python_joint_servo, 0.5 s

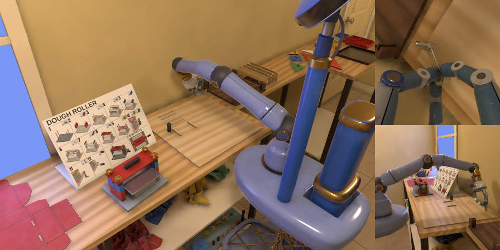R joints -12 63 -27 48 -11 69 -90, 702 -118 74, 5 -56 -83, -5 83 -56, 8, tips 0 -8 142, 13 5 145, -14 5 145. Torso joints 517. Base. Camera -396 905 909, 62 -53 -58, -66 -75 -1
arm.servo_j([-0.218, 1.096, -0.471, 0.833, -0.189, 1.212, -1.576])
arm.gripper.move(0.008)
arm.move_thumb(0.000, -0.008, 0.142)
arm.move_index(0.013, 0.005, 0.145)
arm.move_middle(-0.014, 0.005, 0.145)
torso.move(0.517)
base.move(0.000, 0.000, 0.000)

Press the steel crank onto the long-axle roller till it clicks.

arm.servo_j([-0.332, 0.735, -0.379, 1.327, -0.035, 1.042, -1.608])
arm.gripper.move(0.000)
arm.move_thumb(0.000, -0.006, 0.141)
arm.move_index(-0.009, 0.001, 0.133)
arm.move_middle(0.008, 0.001, 0.132)
